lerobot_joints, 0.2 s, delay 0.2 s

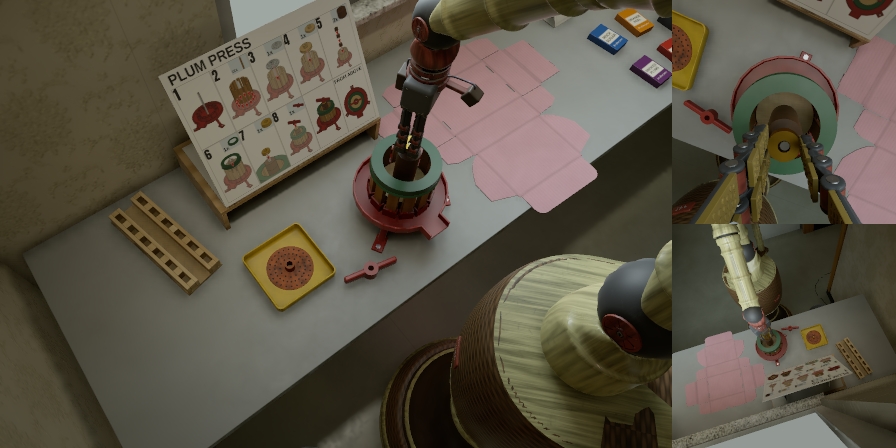R joints 44 1 31 106 0 43 -29, 370 -322 1037, 0 1 -100, -26 -97 0, 31. Torso joints 266. Base. Camera 399 301 1831, 8 -46 -88, -98 -21 2
{"j1.pos": 43.7, "j2.pos": 0.8, "j3.pos": 30.6, "j4.pos": 105.7, "j5.pos": 0.2, "j6.pos": 43.2, "j7.pos": -28.9, "grip.pos": 23, "t1.pos": 266.3, "forward.pos": 0.0, "left.pos": 0.0, "turn_left.pos": 0.0}

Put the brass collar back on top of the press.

{"j1.pos": 43.7, "j2.pos": 1.5, "j3.pos": 31.2, "j4.pos": 105.6, "j5.pos": 0.2, "j6.pos": 41.9, "j7.pos": -28.9, "grip.pos": 16, "t1.pos": 266.4, "forward.pos": 0.1, "left.pos": -0.3, "turn_left.pos": 0.0}
